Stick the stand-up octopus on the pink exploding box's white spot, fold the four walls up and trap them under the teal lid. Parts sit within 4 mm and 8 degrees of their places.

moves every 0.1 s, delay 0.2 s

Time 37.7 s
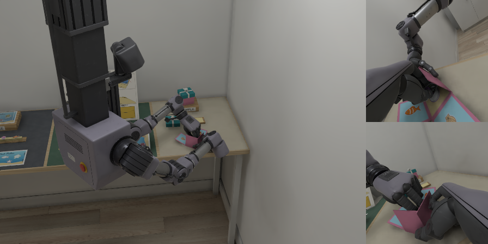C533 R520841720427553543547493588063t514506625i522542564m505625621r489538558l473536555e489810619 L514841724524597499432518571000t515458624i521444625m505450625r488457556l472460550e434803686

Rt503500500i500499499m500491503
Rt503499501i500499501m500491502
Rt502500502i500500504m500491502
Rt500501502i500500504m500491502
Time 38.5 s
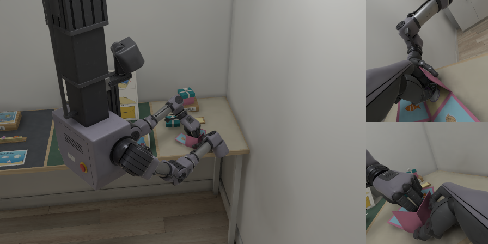C533 R520841720427553543547493588052t516505626i522541566m505603627r489538558l473536555e489810619 L514841724524597499432518571000t515458624i521444625m505450625r488457556l472460550e434803686

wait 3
R500501500
hold
hold
Rt502502500i500500496m500497499
Rm500492500
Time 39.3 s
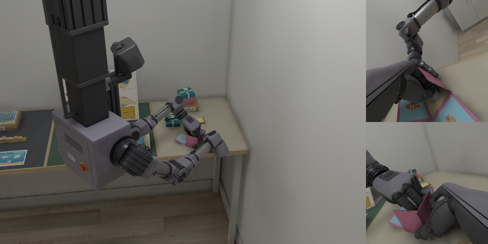C533 R520841720427553543547493588050t514506626i522542567m505600627r489538558l473536555e489810619 L514841724524597499432518571000t515458624i521444625m505450625r488457556l472460550e434803686

Rt502502500i500500496
Ri500500497m500496501
Rt499504500i500499497m500499500
Rt498504500i500498499
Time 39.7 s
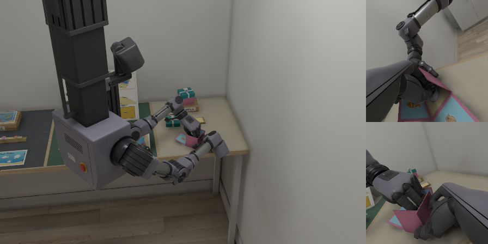C533 R520841720427553543547493588048t516505626i522542563m505596627r489538558l473536555e489810619 L514841724524597499432518571000t515458624i521444625m505450625r488457556l472460550e434803686

Rt497503500i500499502
hold
hold
Lt501487495i499509497m500503499
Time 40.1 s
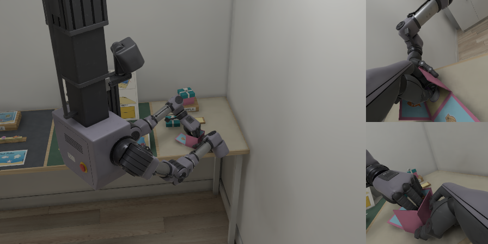C533 R520841720427553543547493588047t514506626i522541562m505596627r489538558l473536555e489810619 L514841724524597499432518571000t515458624i521444625m505450625r488457556l472460550e434803686

Lt498505499i500496500m500494502
Lt498503498
Li500496500
Lt498506499i500497500m500495501
L500500500t498510501m500495500
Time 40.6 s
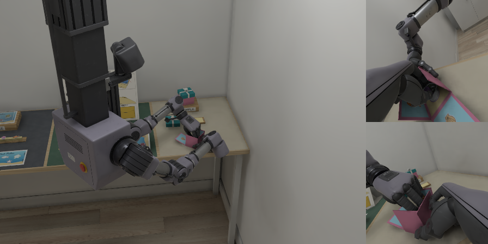C533 R520841720427553543547493588048t514506626i522541563m505596627r489538558l473536555e489810619 L514842724524597499432518571002t514460622i521441625m505445627r488457556l472460550e434803686

Lt499507502i500501500
Rt502502500i500501501 Lt499503502i500503500m500498500
Rt504502500 Lt500499501i500504500m500500501
Ri500502501 Li500502500m500504500
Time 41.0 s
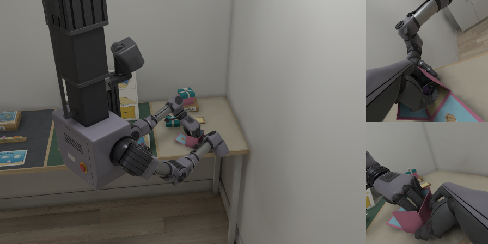C533 R520841720427553543547493588048t514506626i522541563m505596627r489538558l473536555e489810619 L514842724524597499432518571013t512469623i522440625m505441626r488457556l472460550e433803686

Lm500504500
Rt499502500 Li500499500m500505500
Rt496502500i500499500 Lm500501500
L500499500m500499500
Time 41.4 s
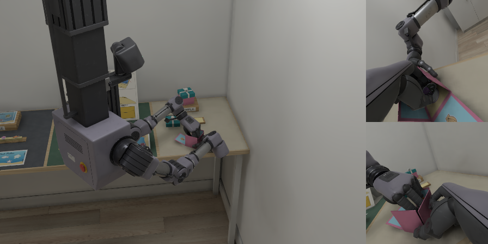C533 R520841720427553543547493588048t517506626i522543564m505596627r489538558l473536555e489810619 L514842724524597499432518571009t512467624i521443625m505444627r488457556l472460550e433803686

L500491500m500498500
L500482500
L500477501m500499500
L498475501t500502500m500498499
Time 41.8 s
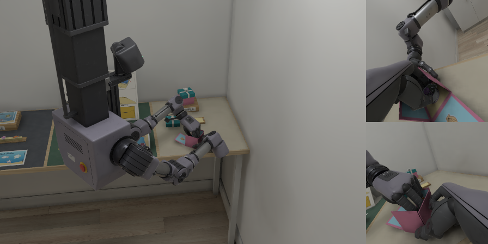C533 R520841720427553543547493588047t514507625i522542564m505596627r489538558l473536555e489810619 L514839724524597499432518571009t512467624i521442625m505445627r488457556l472460550e434803686

L493472504m500497499
L488471508t500502500
L485472509t500502500m500499499
L487478508
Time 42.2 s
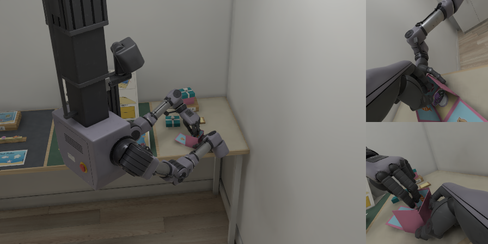C533 R520841720427553543547493588047t514507625i522542564m505596627r489538558l473536555e489810619 L512827725525597499432518571012t512469624i521442625m505442626r488457556l472460550e433802688

L492488504
hold
L500500500
hold
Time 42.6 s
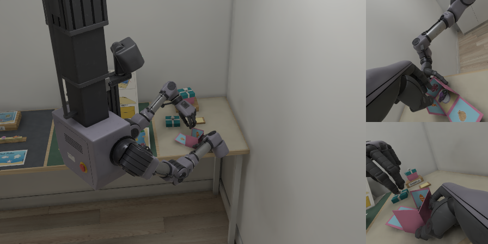C533 R520841720427553543547493588047t514507625i522542564m505596627r489538558l473536555e489810619 L508820727525597499432518571014t512471624i521442625m505442625r488457556l472460550e432801690

hold
hold
Rt503500500i500499499m500495500
Rt504500500
Rt504500499
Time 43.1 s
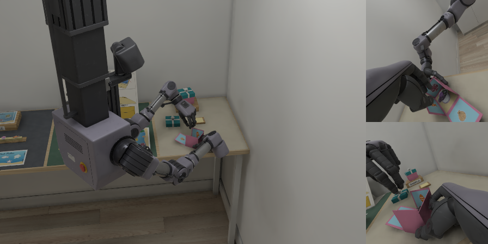C533 R520841720427553543547493588047t514507625i522542564m505596627r489538558l473536555e489810619 L508820727524597499432518571014t512470624i521442625m505442625r488457556l472460550e432801690

Rt501501499
Rt497502499i500501500m500499499
Rt494502499
hold
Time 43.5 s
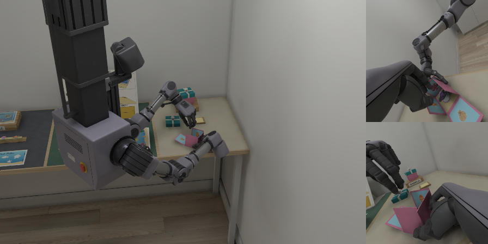C533 R520841720427553543547493588046t518506625i522541563m505593627r489538558l473536555e489810619 L508820727524597499432518571014t512470624i521442625m505442625r488457556l472460550e432801690

hold
hold
hold
Rt505500500i500500501m500494499
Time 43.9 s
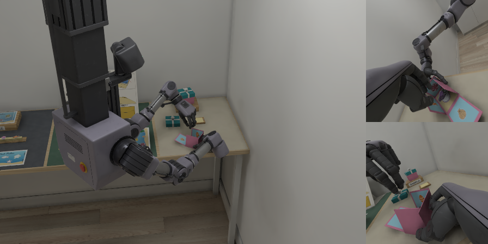C533 R520841720427553543547493588046t512506624i522542563m505593626r489538558l473536555e489810619 L508820727524597499432518571014t512470624i521442625m505442625r488457556l472460550e432801690

Rt508500500m500493499
Rt509500500m500491499
Ri500499501m500492499
Rt500501500
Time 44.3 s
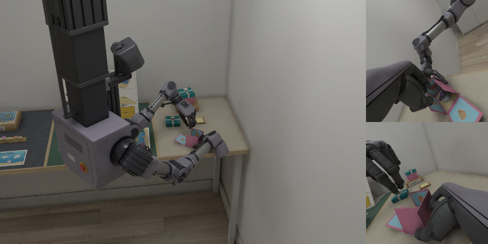C533 R520841720427553543547493588045t518506624i522542564m505589625r489538558l473536555e489810619 L508820727524597499432518571014t512470624i521442625m505442625r488457556l472460550e432801690

Rt494502500i500499500m500499500
hold
hold
hold
